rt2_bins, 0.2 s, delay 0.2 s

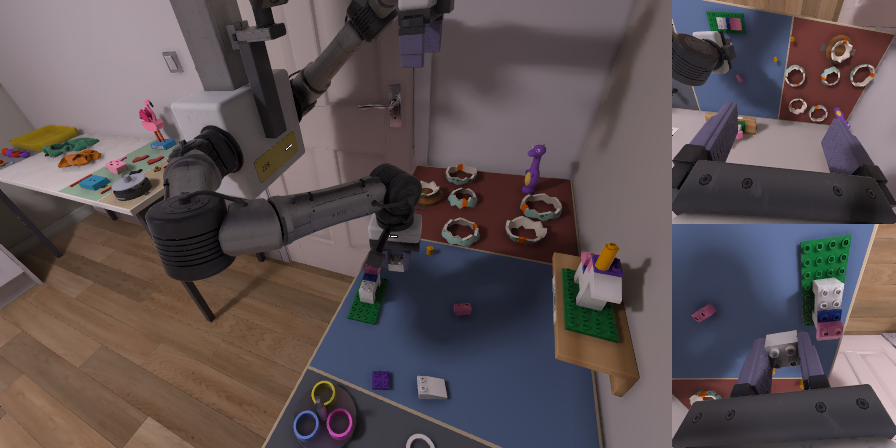R 526 -231 120, 1 0 -100, -99 -16 -1, 30. L 523 -46 467, 0 0 -100, 5 100 0, 94. Base. Camera 681 -679 601, -42 66 -62, 89 43 -15

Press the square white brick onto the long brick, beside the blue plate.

0 115 121 106 128 128 125 255 128 128 128 128 128 128 0 128 128 128
